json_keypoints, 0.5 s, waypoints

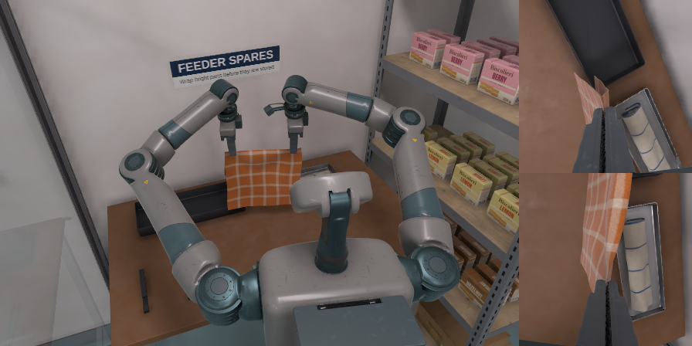R 670 -25 315, 26 -3 -97, 96 -9 26, 2. L 691 191 314, 26 -3 -96, 96 -9 26, 2. Base. Camera -490 178 1024, 82 -5 -57, -10 -99 -4
{"right": {"points": [639.0, -21.3, 431.1, 659.3, -24.1, 312.3, 680.8, -26.0, 318.1]}, "left": {"points": [659.9, 194.7, 430.2, 702.0, 190.2, 317.3, 680.5, 192.1, 311.5]}, "base": [0.0, 0.0, 0.000]}

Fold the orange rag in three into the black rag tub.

{"right": {"points": [640.3, 34.5, 440.6, 662.5, 31.0, 322.1, 684.5, 28.1, 328.6]}, "left": {"points": [670.9, 251.5, 439.4, 714.8, 245.5, 327.2, 692.8, 248.6, 320.9]}, "base": [-0.1, 0.0, 0.000]}
